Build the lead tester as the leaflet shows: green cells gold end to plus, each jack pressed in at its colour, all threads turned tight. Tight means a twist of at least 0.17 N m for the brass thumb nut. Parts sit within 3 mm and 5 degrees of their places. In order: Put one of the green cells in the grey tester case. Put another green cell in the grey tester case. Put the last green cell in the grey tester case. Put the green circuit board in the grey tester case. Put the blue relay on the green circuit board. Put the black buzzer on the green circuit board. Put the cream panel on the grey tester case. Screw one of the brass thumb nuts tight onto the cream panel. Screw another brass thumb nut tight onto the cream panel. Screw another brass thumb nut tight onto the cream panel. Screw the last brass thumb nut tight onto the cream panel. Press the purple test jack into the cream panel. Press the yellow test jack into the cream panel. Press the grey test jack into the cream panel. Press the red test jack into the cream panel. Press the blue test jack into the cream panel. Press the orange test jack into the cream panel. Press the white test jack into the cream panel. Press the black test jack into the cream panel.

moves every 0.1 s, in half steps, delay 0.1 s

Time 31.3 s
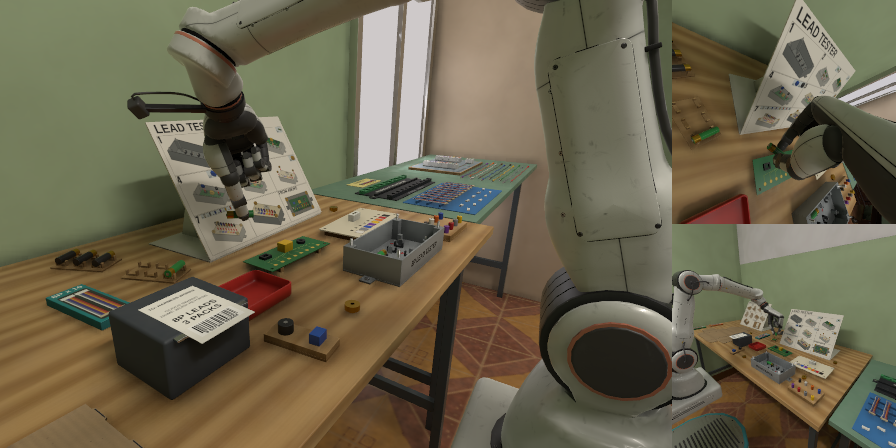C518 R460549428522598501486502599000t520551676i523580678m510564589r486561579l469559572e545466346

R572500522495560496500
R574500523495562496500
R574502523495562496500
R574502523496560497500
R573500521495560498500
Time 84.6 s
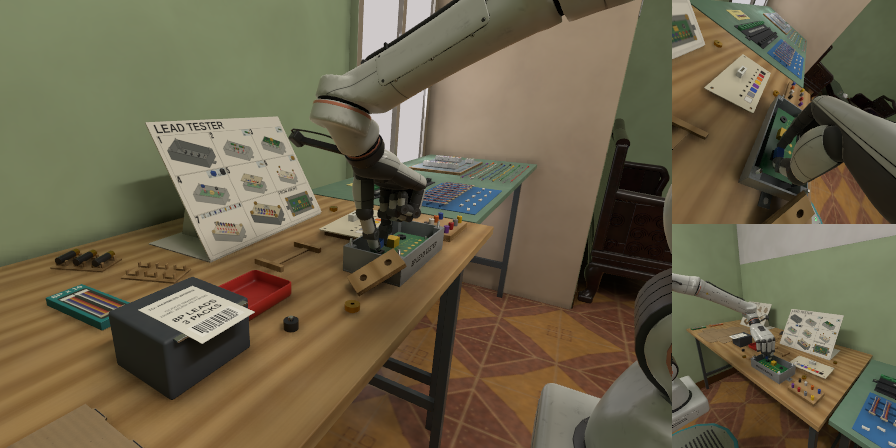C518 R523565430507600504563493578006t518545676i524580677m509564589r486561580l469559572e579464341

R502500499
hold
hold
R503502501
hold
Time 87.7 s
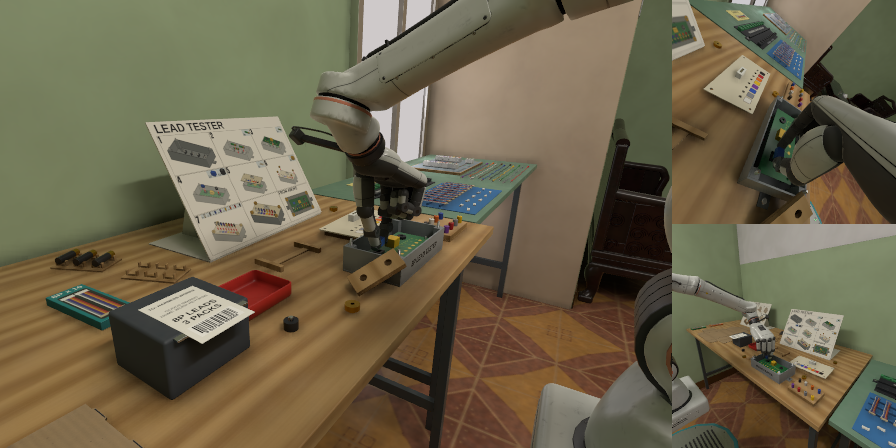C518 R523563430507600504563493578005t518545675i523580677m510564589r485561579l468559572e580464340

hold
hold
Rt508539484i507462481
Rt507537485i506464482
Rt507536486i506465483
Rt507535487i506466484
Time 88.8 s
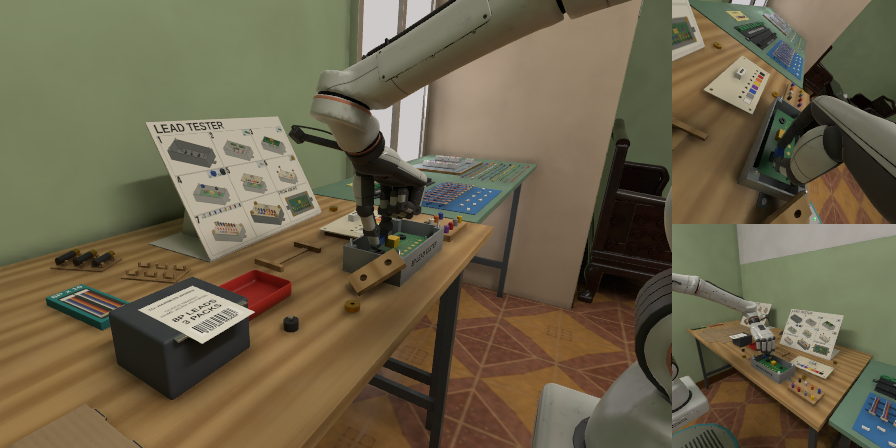C518 R522563430507600504563493577005t518545676i523580677m510564589r485561579l468559572e579464340

R497502499
R503504501
R504504500
hold
hold
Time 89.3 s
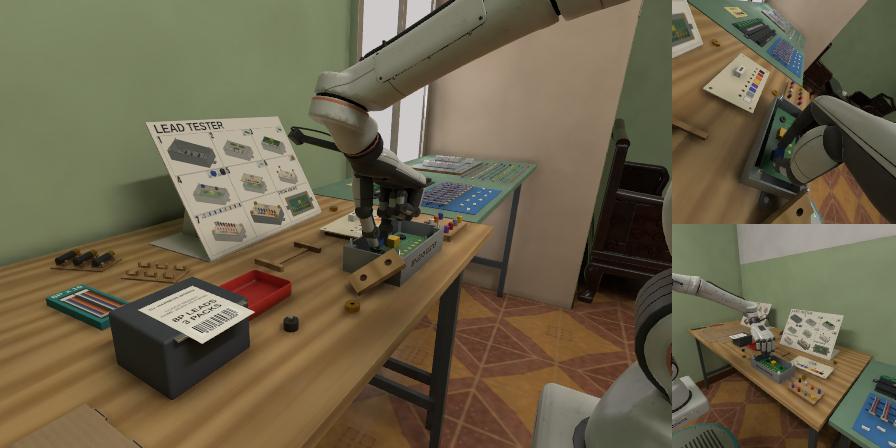C518 R522564430506600503564494577005t518545675i523580677m510564589r485561579l468559572e579464341

hold
R503502501
R504504503
R505506502
R504504500
hold
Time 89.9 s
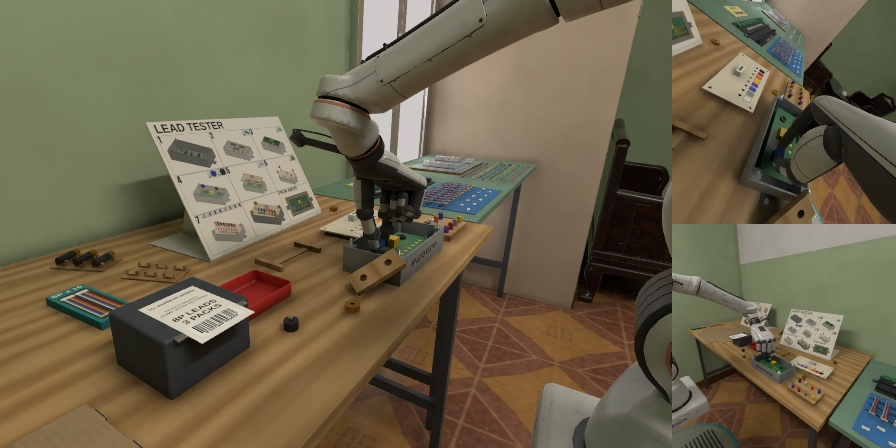C518 R523565430506600503564494577005t518545675i523580677m510564589r485561579l468559572e579464341

hold
R502504499
R502508499
hold
hold
R503510498t506537486i507464482
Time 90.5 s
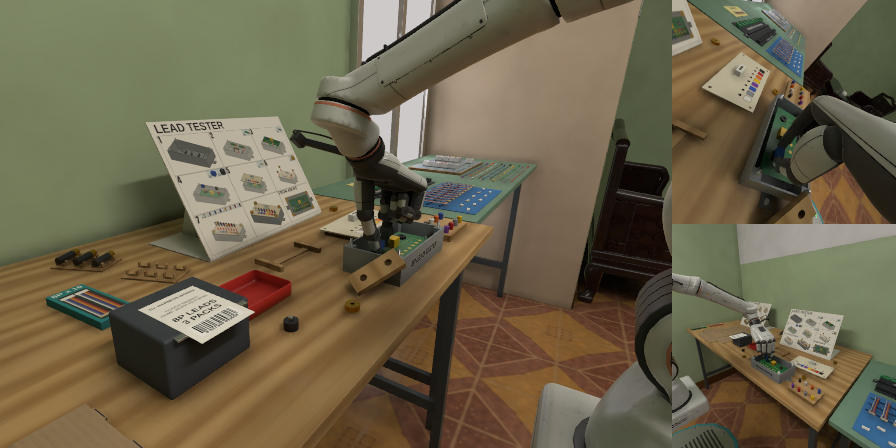C518 R523565430506600503564494577005t518545675i523580677m510564589r485561579l468559572e579464341

R503514498t507541483i508460479
R503518498
R503522498t507542483i508459479
R503524498t508542483i508460479
R503528498
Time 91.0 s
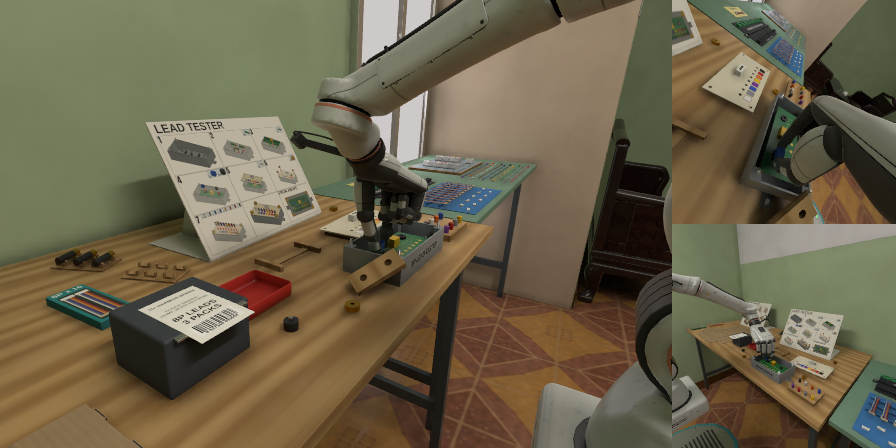C518 R523566430506600504564494577005t518545675i523580677m510564589r485561579l468559572e579464341

hold
R505526497499500498500
hold
hold
R503516498
R503508498
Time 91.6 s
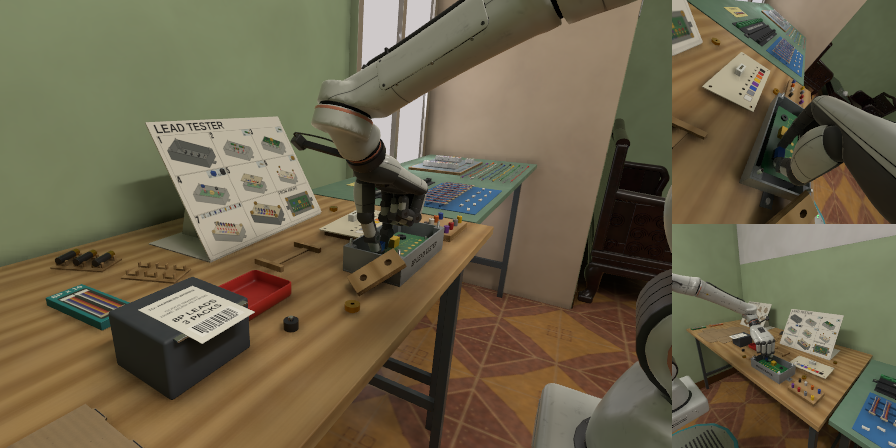C518 R523566430505600504564494577005t518545675i523580677m510564589r485561579l468559572e579464341

R503500501
R503492501
R502486499
R500482500
R500486500
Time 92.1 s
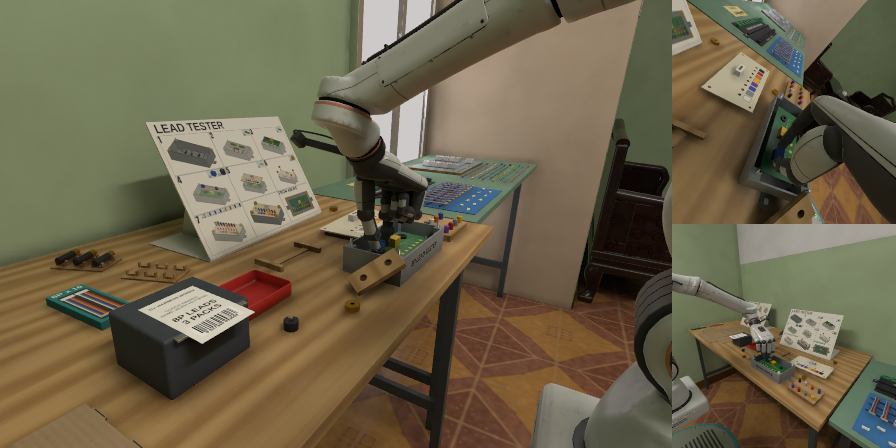C518 R523564430506600503564494577005t518545676i523580677m510564589r485561579l468559572e579464340

hold
hold
hold
Rt507539484i507462481
Rt507537485i507464482
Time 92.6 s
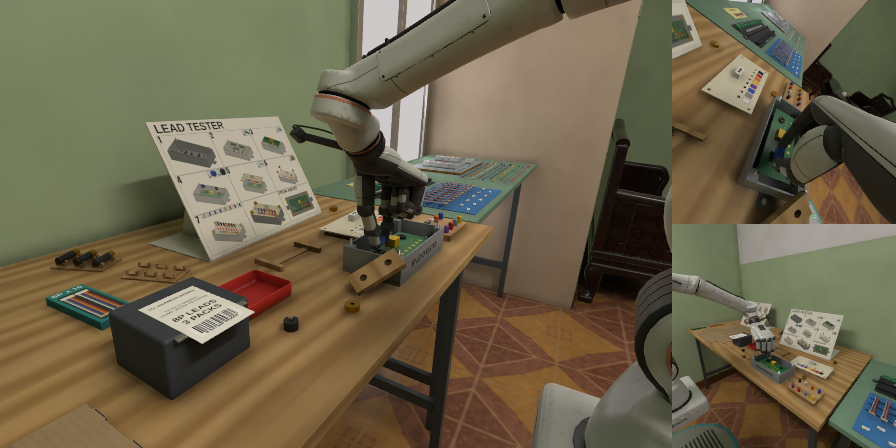C518 R523563430506600503564493577005t518545676i523580677m510564589r485561579l468559572e579464340

Rt507536486i507465483
Rt507535487i506466484
Rt507534488i506467485
hold
Rt506533488i506468485
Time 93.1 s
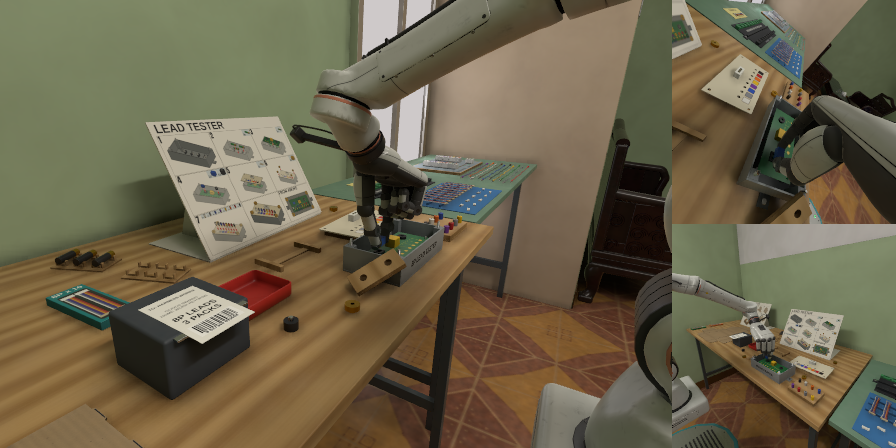C518 R523563430506600503564493577005t518545676i523580678m510564589r485561579l468559572e579464340

R499500498503502505500
R498502497505504509500
R503502496504502507500
R506504499
R505504502
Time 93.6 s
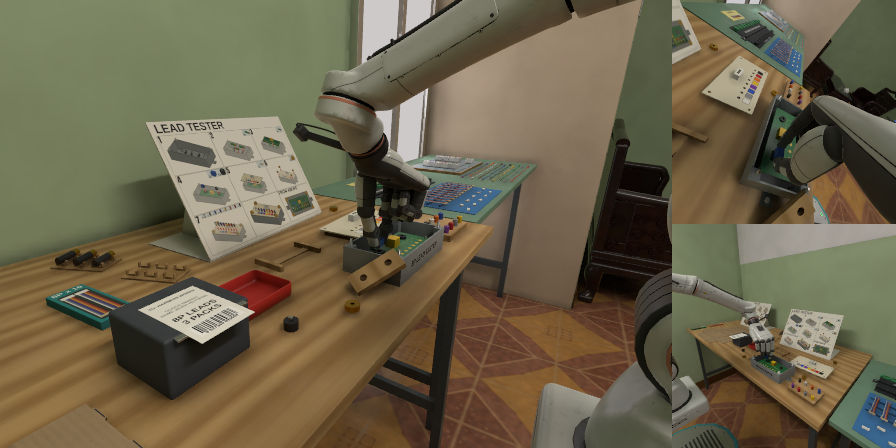C518 R523564430502600506565494576005t518545676i524580678m510564589r485561579l468559572e581464339

hold
hold
hold
R502502499
R503504498
R504506500
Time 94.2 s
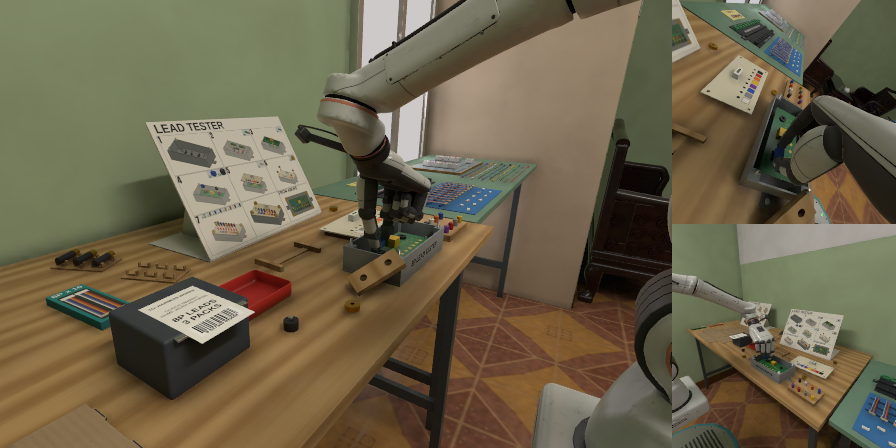C518 R523565430502600506565494576005t518545676i524580678m510564589r485561579l468559572e581464339

hold
R503504501
hold
hold
R501506497
R501508497
